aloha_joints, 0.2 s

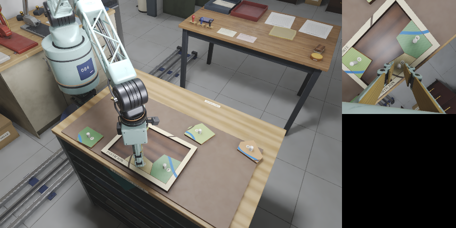R joints 23 56 67 0 57 -65, 931 -387 60, 0 0 -100, 67 -75 0, 36. Torso joints 103. Base. Camera 1345 -771 882, -39 58 -72, 82 57 1
[0.404, 0.976, 1.175, -0.005, 0.993, -1.131, 0.21, 0.103, 0.000, 0.000, 0.000]

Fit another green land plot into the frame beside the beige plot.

[0.404, 0.975, 1.176, -0.005, 0.992, -1.131, 0.22, 0.103, 0.000, 0.000, 0.000]
